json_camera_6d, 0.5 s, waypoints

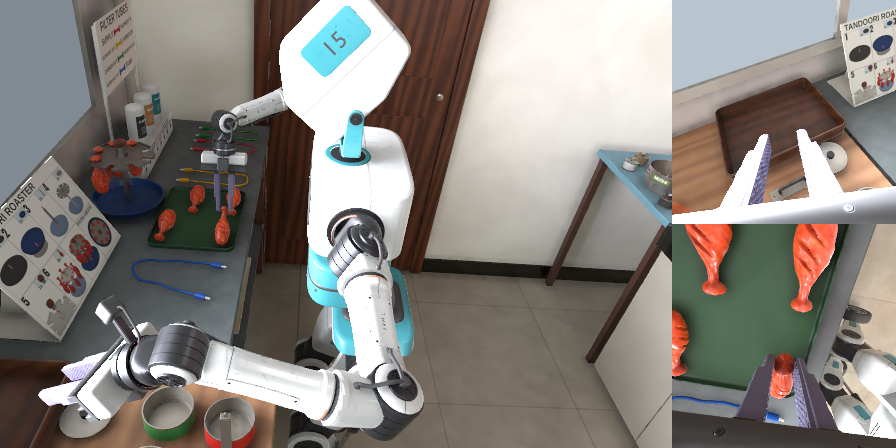R -340 -53 1561, -8 94 35, 99 4 11, 25. L -404 236 754, -82 29 49, 29 -53 80, 35. Base. Camera 1793, 10 -81 -58
{"right": {"position": [-0.340, -0.053, 1.561], "rotation": [-0.086, -0.352, 0.932, 0.993, 0.041, 0.107], "gripper": 0.025}, "left": {"position": [-0.404, 0.236, 0.754], "rotation": [-0.494, -0.796, -0.349, 0.288, -0.528, 0.799], "gripper": 0.035}, "base": [0.000, 0.000, 0.000]}

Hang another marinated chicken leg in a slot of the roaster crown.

{"right": {"position": [-0.336, -0.075, 1.526], "rotation": [-0.028, -0.796, 0.604, 0.993, 0.045, 0.106], "gripper": 0.022}, "left": {"position": [-0.403, 0.236, 0.754], "rotation": [-0.494, -0.796, -0.349, 0.288, -0.529, 0.798], "gripper": 0.035}, "base": [0.000, 0.000, 0.001]}
